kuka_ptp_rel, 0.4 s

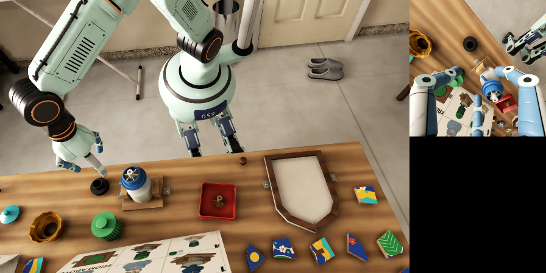R joints 61 19 94 12 62 -155, 243 -429 195, 1 1 -100, 2 100 1, 70, tips 0 -43 147, 37 22 146, -37 21 147. Torso joints 153. Base. Camera 679 -238 810, -53 16 -83, 37 93 -6

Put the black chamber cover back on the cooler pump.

PTP_REL {A1 2.63, A2 8.87, A3 -0.08, A4 1.16, A5 -8.15, A6 -3.63}
GRIP(70.2)
